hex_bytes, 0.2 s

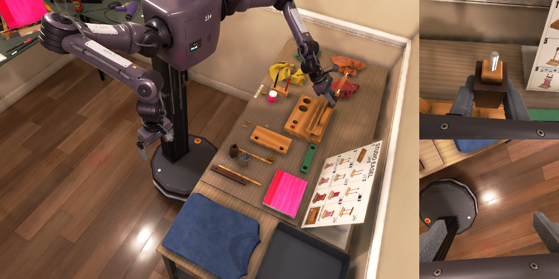R -161 852 611, 0 100 0, -70 0 -72, 110. L 628 952 981, 66 64 -38, -50 0 -87, 31. Base. Camera 2000, 3 80 61, 100 -3 0

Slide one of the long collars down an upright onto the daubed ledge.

800800800800800800000674801948800800800FFF800800800
